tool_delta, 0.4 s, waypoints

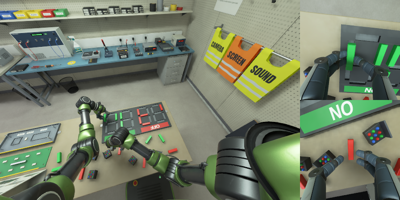R -232 775 204, 0 100 0, 100 0 5, 30, tips 0 -24 146, 12 23 147, -12 23 146. L -408 786 465, 0 100 0, 97 0 25, 13, tips 0 16 144, 12 -14 147, -12 -14 147. Base. Camera 1626, 0 76 65, 100 0 0

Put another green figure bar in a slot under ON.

R501501515500500504501t500500500i500501500m500500500 L500500509502501500487t500490496i500509497m500509497 B500500500
